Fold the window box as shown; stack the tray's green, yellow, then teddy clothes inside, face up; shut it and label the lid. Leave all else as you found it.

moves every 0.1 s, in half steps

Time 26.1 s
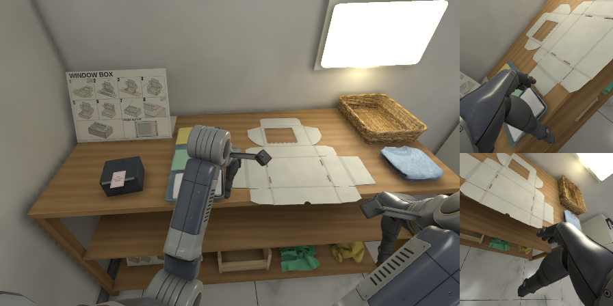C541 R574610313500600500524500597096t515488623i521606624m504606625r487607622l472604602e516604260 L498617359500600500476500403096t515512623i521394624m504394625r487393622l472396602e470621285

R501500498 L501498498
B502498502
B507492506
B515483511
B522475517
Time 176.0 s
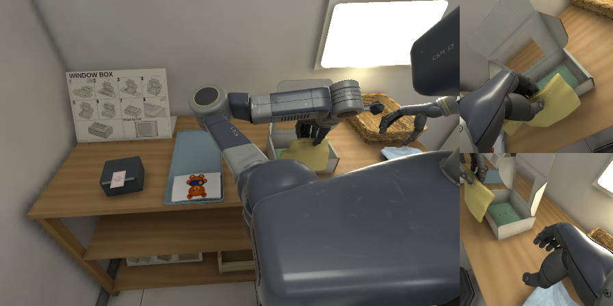C541 R634614402469594485438492578060t515509625i521584625m505584626r487585622l472587609e681623339 L565612390500600500504500400008t521452621i522429628m505429627r488425621l473432609e486569371

L537534533
L510534546
L498530551
L495528550500500500500m499502498l500498501
L496528546498500499500m498501498r499501500e496516501
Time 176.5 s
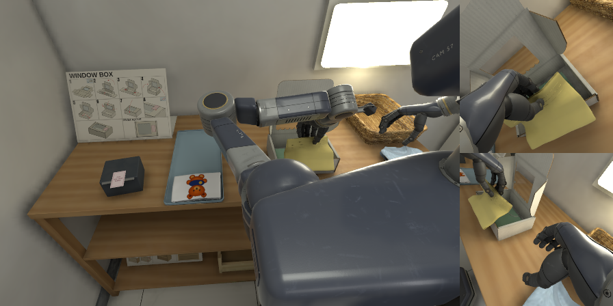C541 R633614402469594485438492578060t515509625i521584625m505584626r487585622l472587609e681623339 L567620403500600499504499400009t521452621i522428628m504428626r488425621l473431609e490574374

L496530545496500501500m498501498e499514502
L494526544496500499500m499503497e499518502
L495528540m500506497l499500499e501520502
L496532536498500499500m502509497r501502501
L497534534
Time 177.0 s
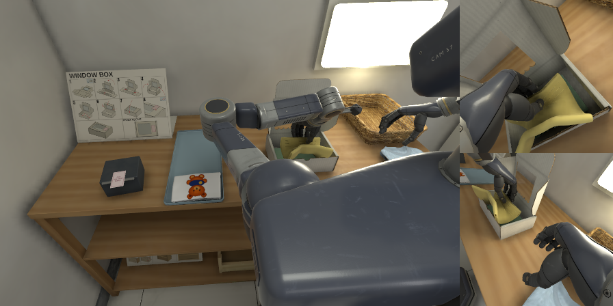C541 R634614402469594485438492578060t515509625i521584625m505584626r487585622l472587609e681623339 L567629415500600495504495400009t520452621i522428628m504428625r487426622l472430609e490579374

L498538529498500499500m501504501r501500500l500500501
L498542522m501506501r500500499l500501501
L498544516m501508500r499500498l501502501
L497540510m501510498e501518502
L497522503m500510496
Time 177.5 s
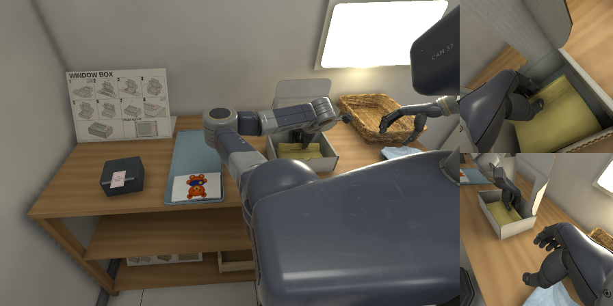C541 R634614402469594485438492578060t515509625i521584625m505584626r487585622l472587609e681623339 L567640420500600494504494400008t521452621i522428628m505429627r487425621l473431610e491585375

L498506499l500499499
hold
hold
L497500503504498501500
L497500510508498500500
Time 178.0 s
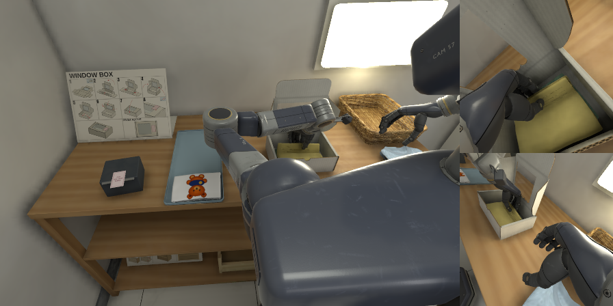C541 R634614402469594485438492578060t515509625i521584625m505584626r487585622l472587609e681623338 L567640421500600496505496400008t521452621i522428628m504429626r487426620l473430609e491585375

L499502512510498501500
L497502512510498501500
hold
hold
hold
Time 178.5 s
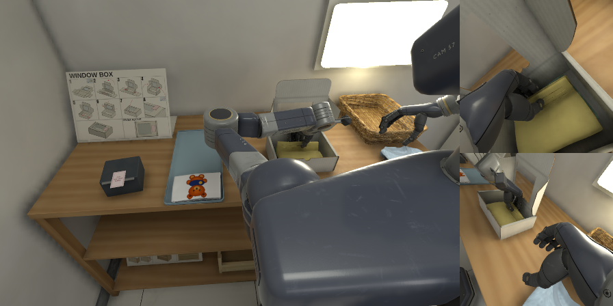C541 R634614402469594485438492578060t515509625i521584625m505584626r487585622l472587609e681623338 L567640423500600501505501400008t521452621i522428628m504429626r487426620l473430609e491586375

Lt495517503i500495500m500492500r501494501l499500500
Lt495518503i500493500
Lt496522503i500491500m500491500
Lt496520501i500496499m500496499r500498500
L501498498t495519500m500500499
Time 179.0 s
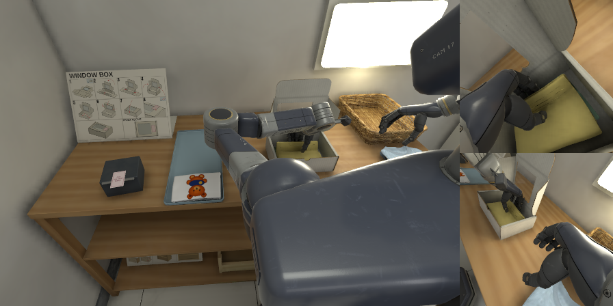C541 R634614402469594485438492578060t515509625i521584625m505584626r487585622l472587609e681623338 L566641423500600501506501400042t515477624i522421627m504420626r488419621l472430609e491586375

Li500502499m500503499
Lt498506500m500503500
hold
Lm500500501
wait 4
L496500499
hold
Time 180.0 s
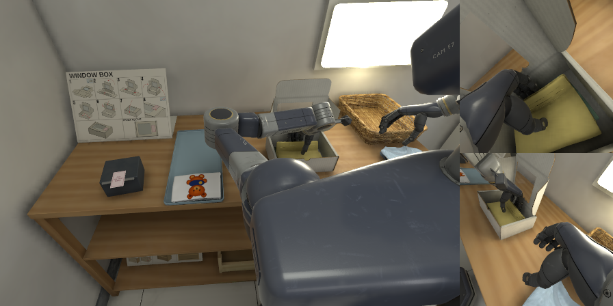C541 R634614402469594485438492578060t515509625i521584625m505584626r487585622l472587609e681623338 L567641423500600502505502400049t512486624i522423626m504423626r488419621l472430609e491586375

hold
Ll500501501
hold
L497496497
L493478494l501501500
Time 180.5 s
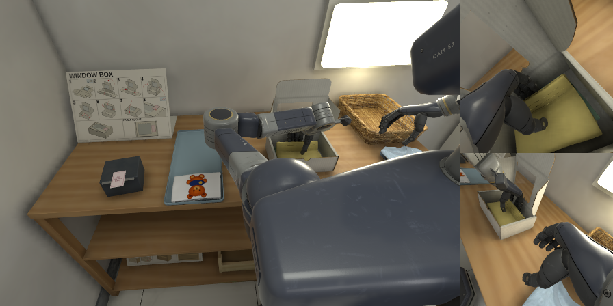C541 R634614402469594485438492578060t515509625i521584625m505584626r487585622l472587609e681623338 L566641423500600501505501400049t512486624i522423626m504423626r488419621l472430610e491586375

L492456492498498499500e495474496
Re499500502 L494440478l500500499e495464496
L497434458498500499500i499500499m500500499e491468495
L498446431t499500500l499499500e493468494
L493470411
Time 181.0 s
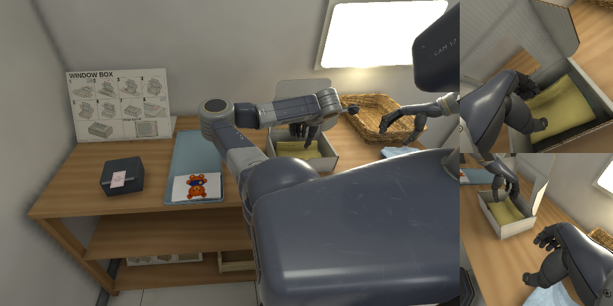C541 R634614402469594485438492578060t515509625i521584625m505584626r487585622l472587609e681623338 L565627414501600500506500400049t512486624i521423626m504423625r488419621l473431609e489578374

L463484424
L430494444
L409500453e412504449
L412500457e418498443
L445498473e450500462
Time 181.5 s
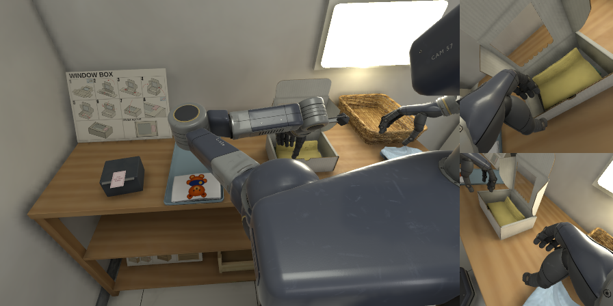C541 R633614402469594485438492578060t515509625i521584625m505584626r487585622l472587609e681623339 L548625398501600501506500400049t511486624i521423626m504423625r488419621l472430609e471577363

L482498491
L500500500
hold
hold
hold
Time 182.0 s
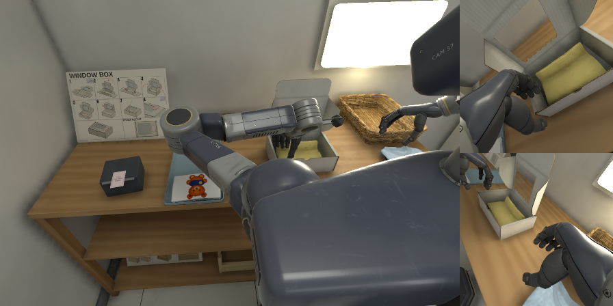C541 R634614402469594485438492578060t515509625i521584625m505584626r487585622l472587609e681623339 L546625397500600500506500400049t511486624i521423625m504423625r488419621l472430609e469577361

L534500522t504499500i500498500m500498500r500501500l500489500
L568504547
L579512559l500491499e577504552
L569522558e572504540
L550536553l500499500
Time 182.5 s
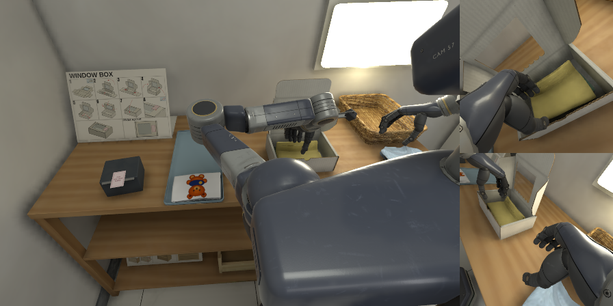C541 R634614402469594485438492578060t515509625i521584625m505584626r487585622l472587609e681623339 L561628409500600500506500400050t515486624i521421625m504421625r488420621l472419609e484578372

L529546545
L511550534
L501546525
L497536520
L497526520e503510503
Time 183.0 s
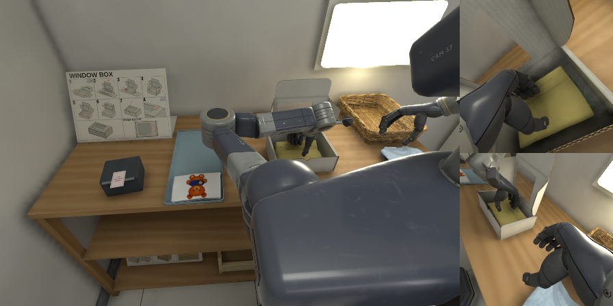C541 R633614402469594485438492578060t515509625i521584625m505584626r487585622l472587609e681623339 L565640419500600500506500400050t515485624i521421625m504421625r488420621l472418609e489585374

L497522520
L498514516
L498488506
L498458493
L498430479e497460497
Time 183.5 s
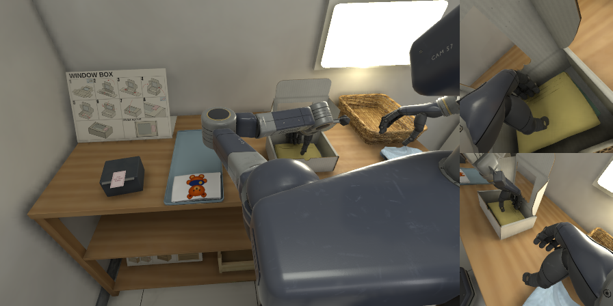C541 R634614402469594485438492578060t515509625i521584625m505584626r487585622l472587609e681623339 L565639422500600500506500400050t515485624i521421625m504421625r488420621l472418609e490585375

L501420467
L501446473
hold
hold
L498500499
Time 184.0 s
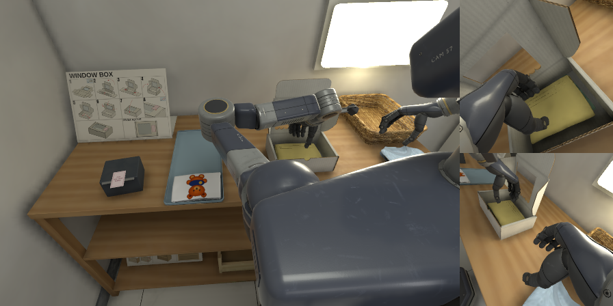C541 R634614402469594485438492578060t515509625i521584625m505584626r487585622l472587609e681623339 L565628417500600500506500400050t515485624i521421625m504421625r488420621l472418609e489579374

L496496491t500504500i500496500m500496500r500496500l500496500
L488482459t500513500i500487500m500488500r500488500l500488498
L474470429t500520500i500480500m500480500r500481500l500483495
L450476426t501523498i500476497m500478499r500479499l500481492e447486473
L428492439t501522494i500479494m500478496r500483497l500482490e432492461
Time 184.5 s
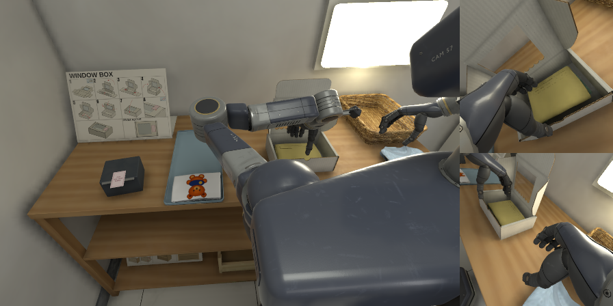C541 R634614402469594485438492578060t515509625i521584625m505584626r487585622l472587609e681623339 L560624406500600501506501400090t515505624i521400625m504401625r488401622l472400605e482576370

L414504450t500516495m500485496r500485496e419500447
L410508459t500508496
L404504474
L400500485
L399498491e422514404
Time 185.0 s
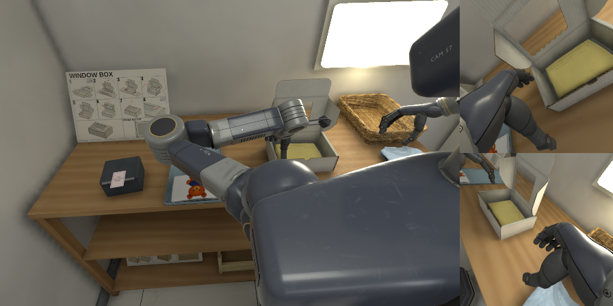C541 R633614402469594485438492578060t515509625i521584625m505584626r487585622l472587609e681623339 L535625397501600500506500400096t515520619i521387620m504386621r488386618l472389597e459580352

L399500491e431512396
L399502489e442518393
L401504483e453524390
L401506475499498502500e464524389
L403508469e472528382
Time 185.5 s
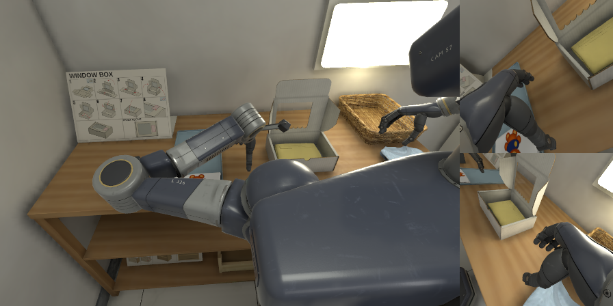C541 R633614402469594485438492578060t515509625i521584625m505584626r487585622l472587609e681623339 L508626393500600500506500400096t515520619i521387620m504386621r488386618l472389597e444585322

L405508468500498500500e484530384
L405510468e496528387
L403510469e507526398
L403510469e512524402
L405510468500498500500e519524416
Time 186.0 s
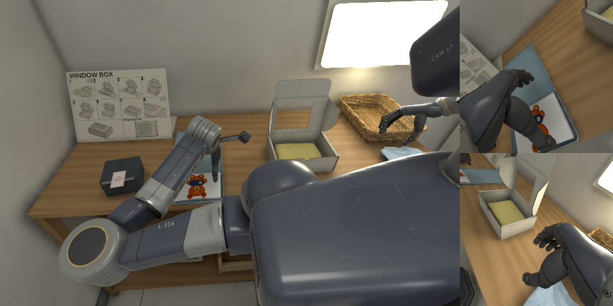C541 R633614402469594485438492578060t515509625i521584625m505584626r487585622l472587609e681623339 L481629385501600500507500400096t515520619i521387620m504386621r488386618l472389597e444593291

L413508470e519520431
L445506481
L481500493
hold
hold
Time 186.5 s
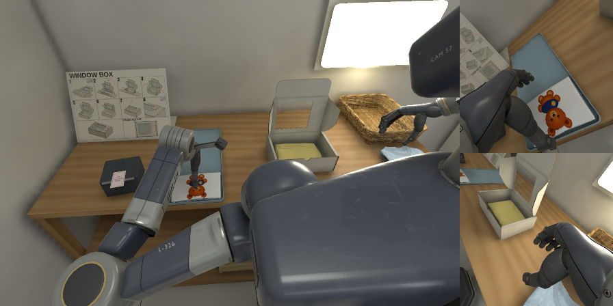C541 R633614402469594485438492578060t515509625i521584625m505584626r487585622l472587609e681623339 L469630381501600500508500400096t515520619i521387620m504386621r488386618l472389597e447596281

hold
hold
hold
L502498499
hold
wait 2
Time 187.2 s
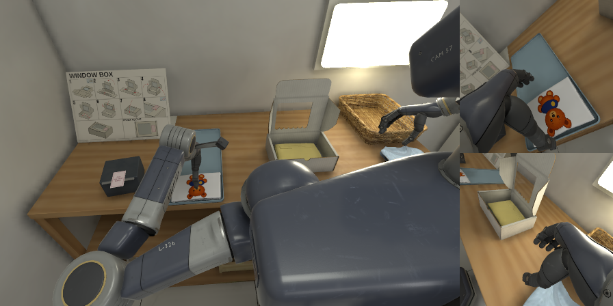C541 R633614402469594485438492578060t515509625i521584625m505584626r487585622l472587609e681623339 L470630381500600500508500400096t515520619i521387620m504386621r488386618l472389597e447595282

L498530516506502502500
L497560534512506501500
L498568537513506499500
L497560528510504501500e510542503
L498546514
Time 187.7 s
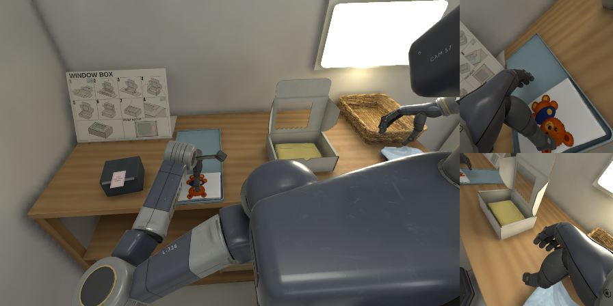C541 R633614402469594485438492578060t515509625i521584625m505584626r487585622l472587609e681623339 L469643388500600508504508400096t515520619i521387620m504386621r488386618l472389597e449606283

L499532504
L500516506
L500506515
L499502518
L499500518t500498501
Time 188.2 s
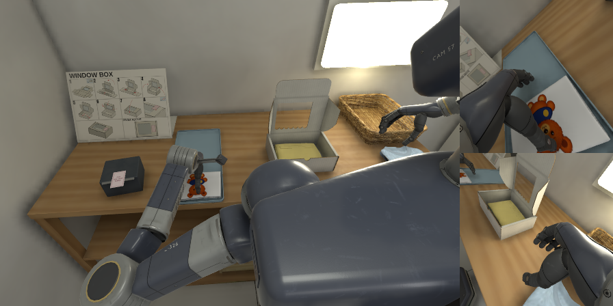C541 R633614402469594485438492578060t515509625i521584625m505584626r487585622l472587609e681623339 L469647392500600508504508400096t515521618i521387620m504386621r488386618l472389597e448608287

L499490510
L499482498
L501488482498500499500
L502498469494500500500
L501502465492500500500
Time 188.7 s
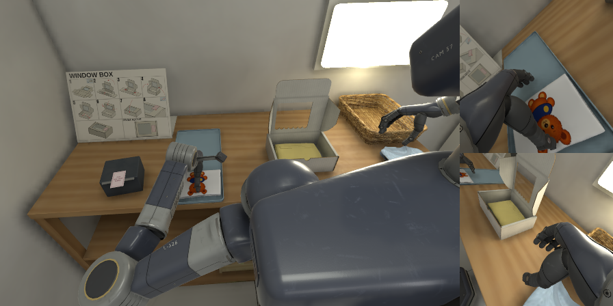C541 R633614402469594485438492578060t515509625i521584625m505584626r487585622l472587609e681623339 L469646390500600506504506400096t515519619i521387620m504386621r488386618l472389597e448607286

L501504467492500500500
L501504480
hold
hold
L501498498
L501500498
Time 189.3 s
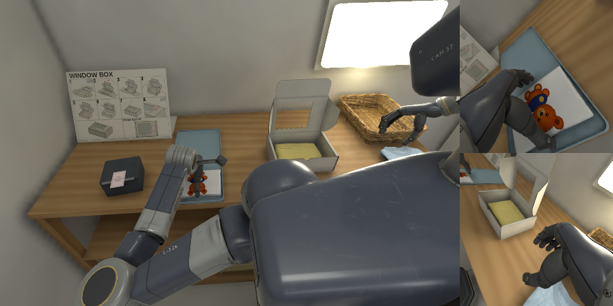C541 R633614402469594485438492578060t515509625i521584625m505584626r487585622l472587609e681623339 L469646385500600502504502400096t515519619i521387620m504386621r488386618l472389597e449606283

L501506496e500496500
L501514496500498500500
L501516498
L501516498500498500500
L501510498
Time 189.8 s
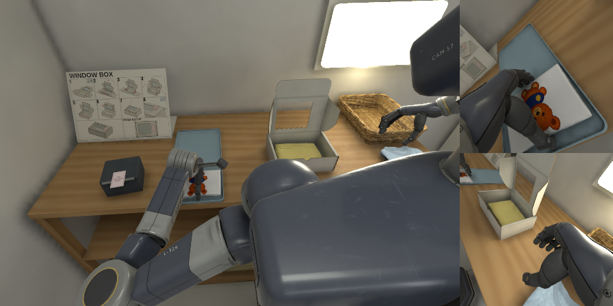C541 R633614402469594485438492578060t515509625i521584625m505584626r487585622l472587609e681623339 L469650385500600502505502400096t515519619i521386620m504386621r488386618l472389597e449608283

hold
L501500498
hold
Lt500496503i500505503m500505503r500505503l500503502
Lt500489505i500512505m500513504r500513504l500510506
Lt500487505i500513505m500513503r500513503l500510506
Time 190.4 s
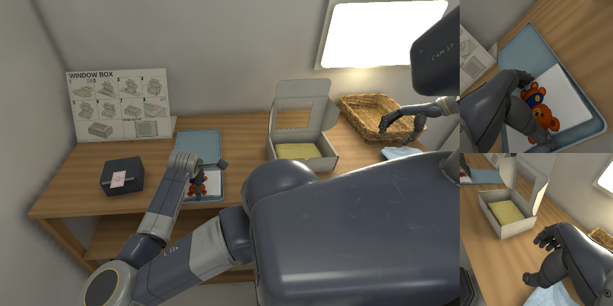C541 R633614402469594485438492578060t515509625i521584625m505584626r487585622l472587609e681623339 L469650385500600502506502400096t515518621i521389622m504391624r488391620l472393600e449608283

Lt500493502i500503501m500499500r500499500l500504503
Lt499486504i500503501m500498499r500500501
Lt499480505i500505501m500499499
Lt500481505i500509503m500504501r500501500
Lt500484504i500510503m500505501r500502501
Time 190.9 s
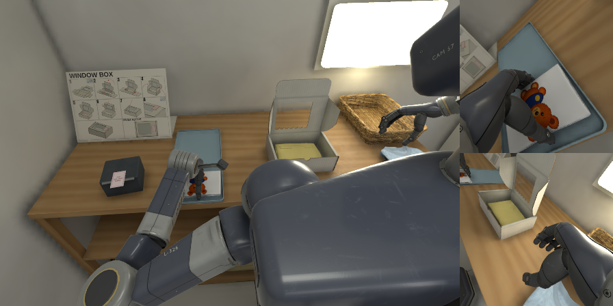C541 R633614402469594485438492578060t515509625i521584625m505584626r487585622l472587609e681623339 L469650385500600502506502400096t515513623i521390622m504391623r487392621l472397603e449608283

hold
Lt500486503r500502501
Lr500503501
hold
Lt500484503i500512504m500507502l500503502
hold
Lt500484504i500512504m500508502l500504502
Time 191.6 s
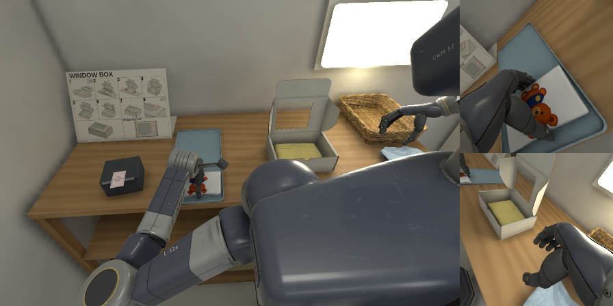C541 R633614402469594485438492578060t515509625i521584625m505584626r487585622l472587609e681623339 L469650385500600502506502400096t515509624i521395624m504396625r488395622l472400604e449608283

L501500498
L499486498498500499500
L499470498496500499500
L500444500
L502422499e486456515
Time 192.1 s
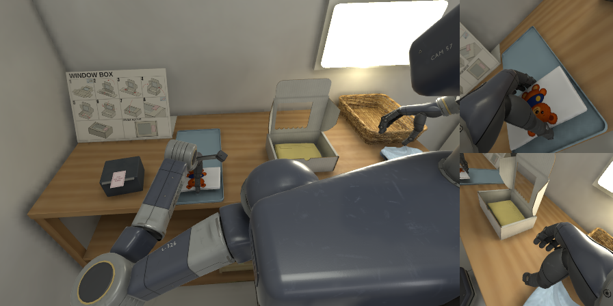C541 R633614402469594485438492578060t515509625i521584625m505584626r487585622l472587609e681623339 L469641385500600500506500400094t515506625i521397625m504398626r488396622l472402605e448604284

L501412498e486446515
L506416500t501486502e487448517
L542444512e487458542
L582476525e484468566
L599492531i499510503m500505500l500501501
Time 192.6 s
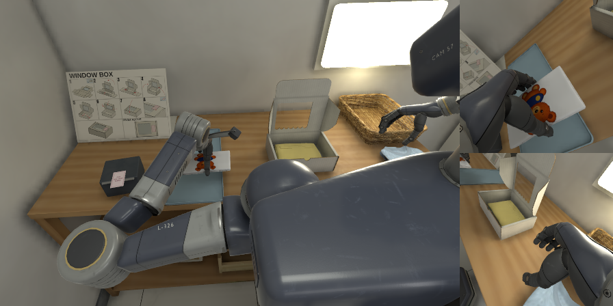C541 R633614402469594485438492578060t515509625i521584625m505584626r487585622l472587609e681623339 L481627389500600500506500400089t515502625i521397625m504399626r488396622l472402605e444592293

L602494530
L604494528e501472610
L604492528e510468617
L602492530e521472620
L594494528e530478612
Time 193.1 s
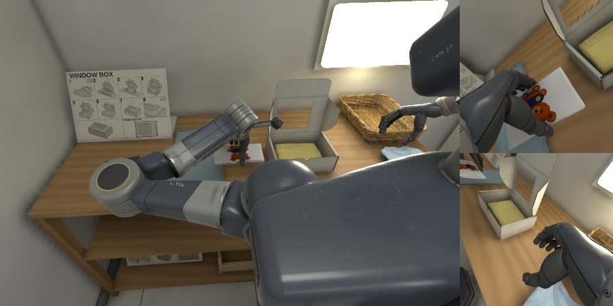C541 R633614402469594485438492578060t515509625i521584625m505584626r487585622l472587609e681623339 L509625397500600500506500400087t515502625i521399626m504401626r488396622l473404607e445584323

L560496516e522488570
Le508494523
hold
hold
hold
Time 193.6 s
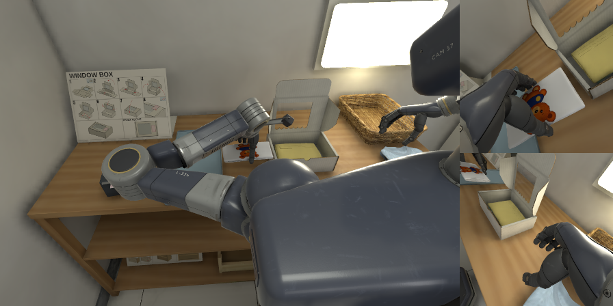C541 R633614402469594485438492578060t515509625i521584625m505584626r487585622l472587609e681623339 L513625399500600500506500400087t515502625i521400626m504401626r488396622l473404607e447582331

hold
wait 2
L498500499
hold
hold
L501498498
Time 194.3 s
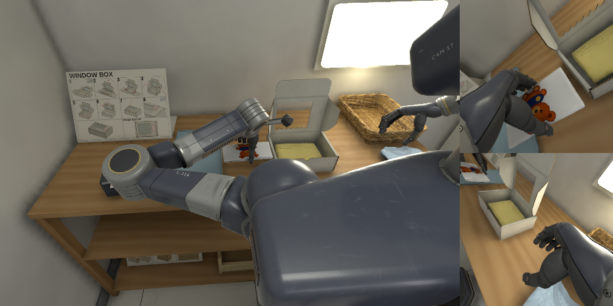C541 R633614402469594485438492578060t515509625i521584625m505584626r487585622l472587609e681623339 L513625399500600500506500400086t515502626i521400626m504401626r488396622l473404607e447583331

L525498501
L565500503
L595502507e552482597
L606502508e567480603
L603500511e579484598
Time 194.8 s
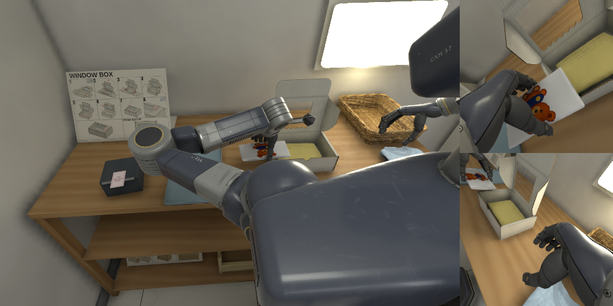C541 R633614402469594485438492578060t515509625i521584625m505584626r487585622l472587609e681623339 L531626401500600500506500400086t515501626i521400626m504401626r488396622l473404607e457580349

L600502515t500490501m500504500e584490589
L598504522e588498580
L594508534e591496568
L584514548
L571520561
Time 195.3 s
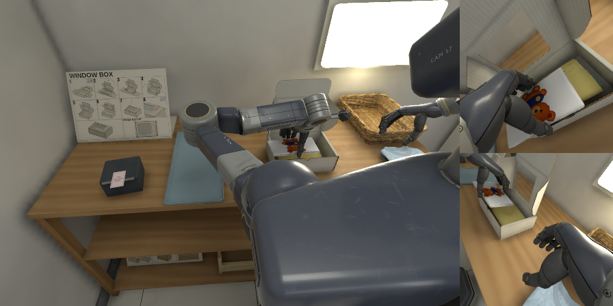C541 R634614402469594485438492578060t515509625i521584625m505584626r487585622l472587609e681624339 L557628410500600500506500400085t515501626i521400626m504402626r488396622l473404607e481578370

L551536557
L526558540
L508562523e514532508
L500552508e503522503
L498534499
